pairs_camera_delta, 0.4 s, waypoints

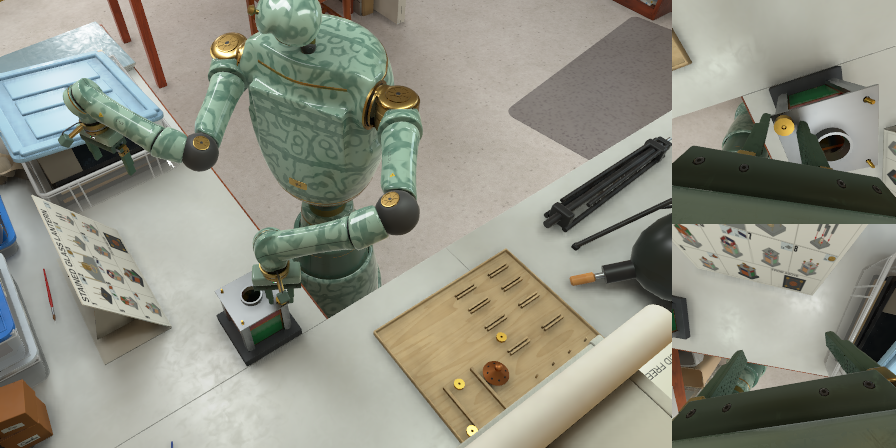R -585 -163 1476, 3 64 77, -87 -37 33, 110. L -136 184 1390, 3 63 77, -100 6 -2, 38. Base. Camera 2142, -2 -64 -77

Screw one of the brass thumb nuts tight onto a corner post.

R: position x=+0 y=+0 z=+0 | L: position x=+0 y=+0 z=+0 rotation rx=-0.3 ry=-6.9 rz=-8.4 | base forward=+0 left=+0 turn_left=+0.0
